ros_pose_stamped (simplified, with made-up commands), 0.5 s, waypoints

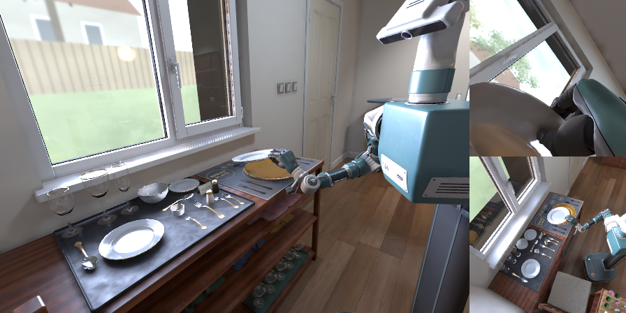R 432 -415 905, 73 -68 -4, 16 11 98, 0, tips 16 41 123, 21 55 126, 5 54 125, -12 53 121, -28 54 109. Base. Camera 391 605 1245, 20 -93 -31, -98 -19 -7
pose: {position: {x: 0.4318, y: -0.4147, z: 0.9051}, orientation: {x: 0.633, y: 0.348, z: 0.214, w: 0.658}}
gripper: {position: 0.0000}
thumb: {thumb_x: 0.0159, thumb_y: 0.0411, thumb_z: 0.1230}
index: {index_x: 0.0206, index_y: 0.0551, index_z: 0.1259}
middle: {middle_x: 0.0047, middle_y: 0.0544, middle_z: 0.1250}
ring: {ring_x: -0.0119, ring_y: 0.0528, ring_z: 0.1206}
little: {little_x: -0.0277, little_y: 0.0537, little_z: 0.1087}
base: {forward: 0.0000, left: 0.0000, turn_left: 0.000}

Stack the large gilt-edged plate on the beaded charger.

pose: {position: {x: 0.3680, y: -0.5050, z: 0.8835}, orientation: {x: 0.645, y: 0.324, z: 0.198, w: 0.664}}
thumb: {thumb_x: 0.0152, thumb_y: 0.0692, thumb_z: 0.1090}
index: {index_x: 0.0194, index_y: 0.0343, index_z: 0.1167}
middle: {middle_x: 0.0048, middle_y: 0.0531, middle_z: 0.1245}
ring: {ring_x: -0.0115, ring_y: 0.0502, ring_z: 0.1195}
little: {little_x: -0.0259, little_y: 0.0502, little_z: 0.1073}
